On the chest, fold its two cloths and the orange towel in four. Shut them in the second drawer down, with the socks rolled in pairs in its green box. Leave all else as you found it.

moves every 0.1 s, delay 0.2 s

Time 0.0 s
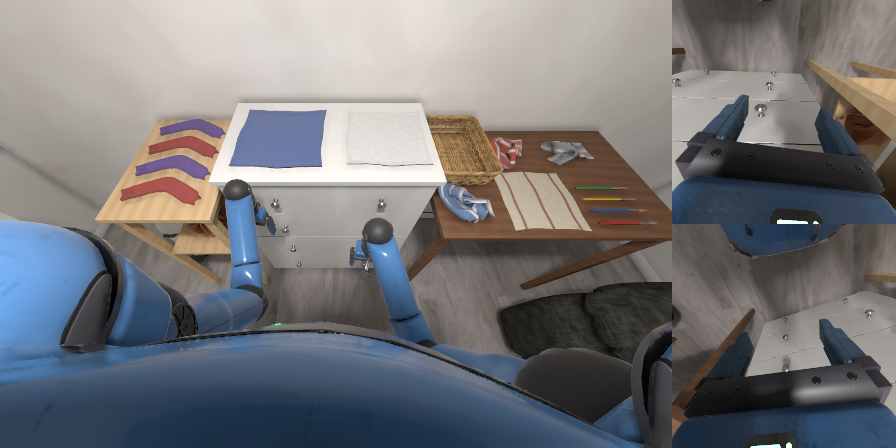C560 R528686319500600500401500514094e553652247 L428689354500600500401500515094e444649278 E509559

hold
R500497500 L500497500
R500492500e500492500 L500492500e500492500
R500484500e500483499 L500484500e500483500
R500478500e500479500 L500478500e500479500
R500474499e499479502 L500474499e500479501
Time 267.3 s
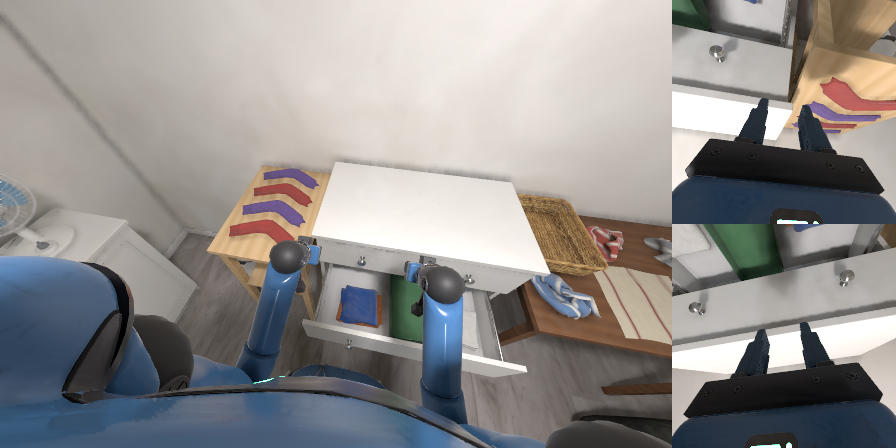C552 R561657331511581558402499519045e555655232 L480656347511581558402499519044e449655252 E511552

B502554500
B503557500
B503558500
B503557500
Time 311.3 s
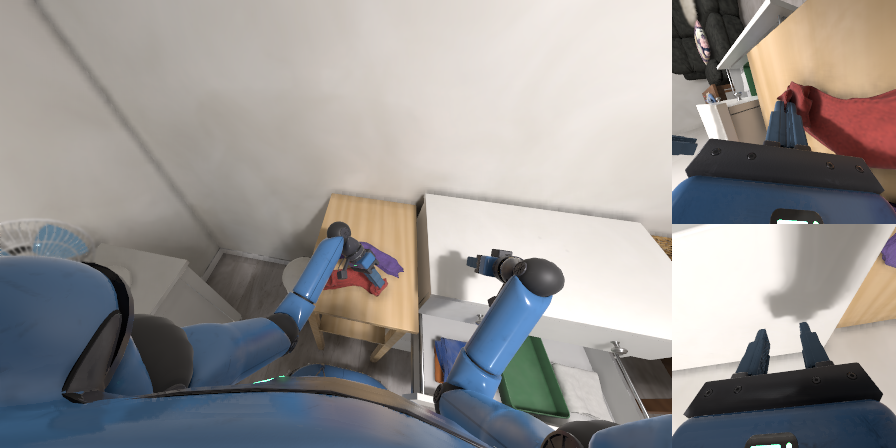C552 R609652333512581557402500520043e566653247 L538681328561566457453575547004e466649282 E511552

L498502502
hold
hold
hold
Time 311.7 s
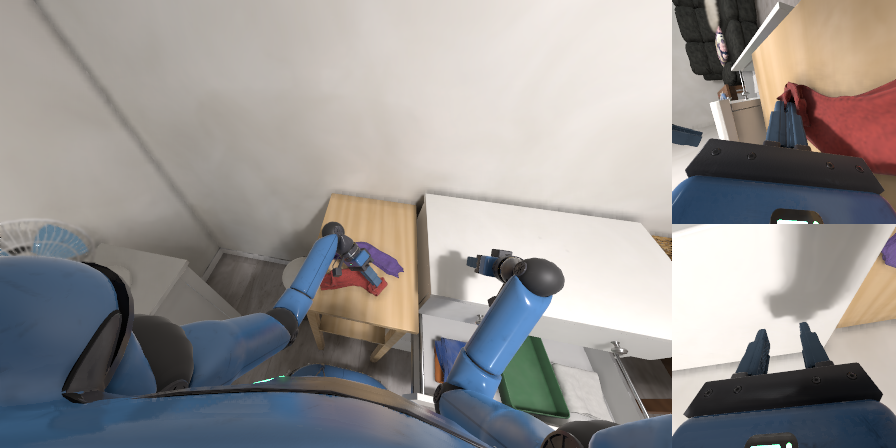C552 R609652333512581557402500520043e566653247 L537682329565559451458581542004e465648285 E511552

L496500503499500499500
L493500506499500499508
L495499505
L499497501500500500513
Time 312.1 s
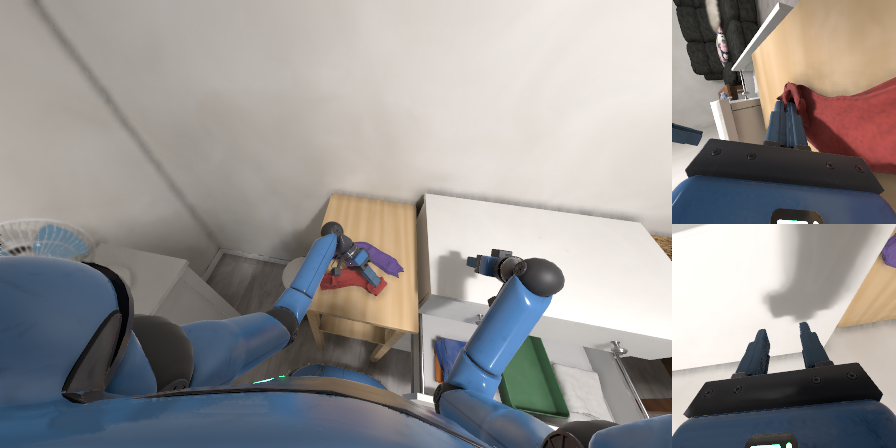C552 R609652333512581557402500520043e566653247 L535682330565558451459581541004e465648285 E511552

L501496499
L501497499
L499497500
L497496502
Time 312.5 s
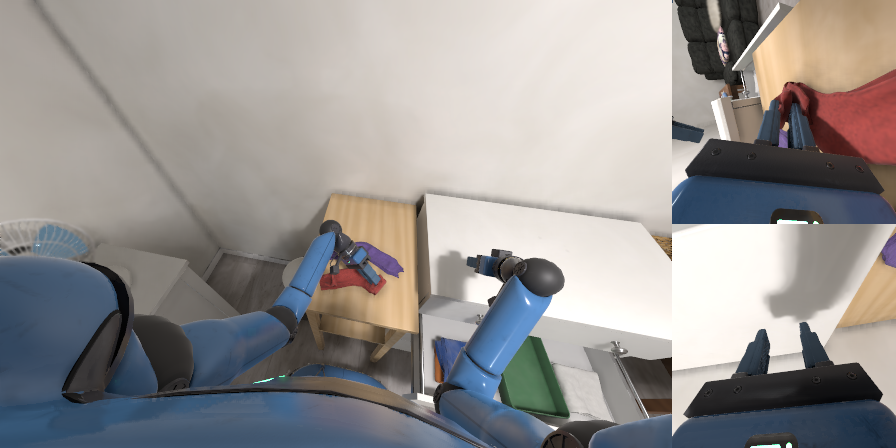C552 R609652333512581557402500520043e566653247 L535681331565558451459581541017e465648286 E511552

L494495504
L492494505
L491492507
L491491507
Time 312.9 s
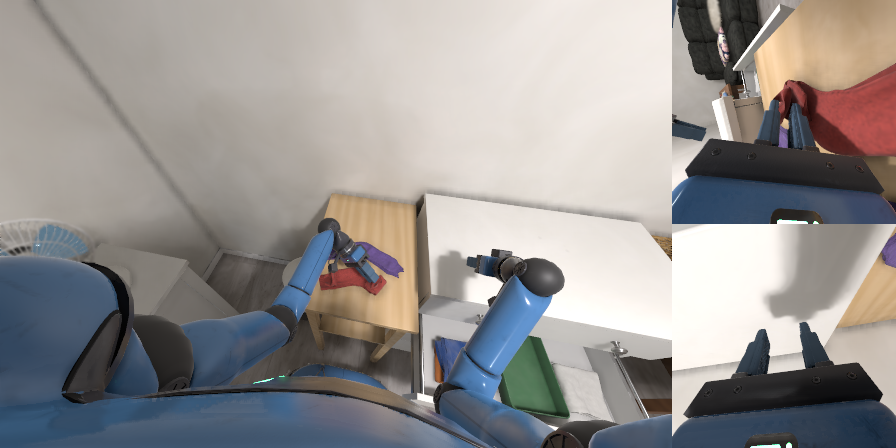C552 R609652333512581557402500520043e566653247 L533679332565558451459581541017e464648286 E511552

L495493504503500502500
L498496502506499504504
L500496500509498507500
L501495499511498510508
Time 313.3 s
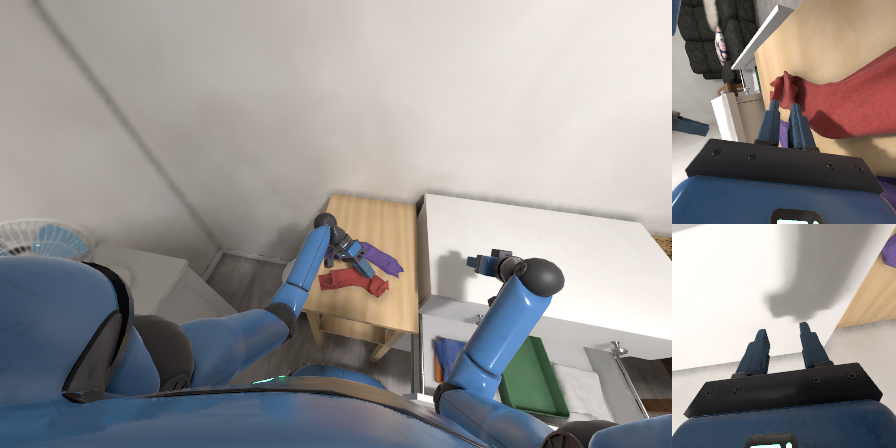C552 R609652333512581557402500520043e566653247 L530676334564561453457579543017e464647288 E511552

L502496498512499511500
L502497498512499511503
L502498499513498511500
L503499499513498510500
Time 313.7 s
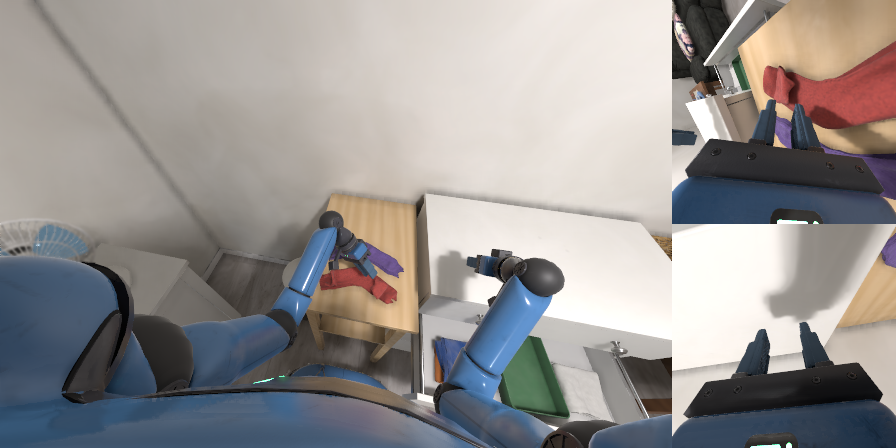C552 R609652333512581557402500520043e566653247 L531674334555576466445563554028e465649284 E511552

L503501497512498510500
L503501496512498511504
L505502496512497511500
L506503495512497511500
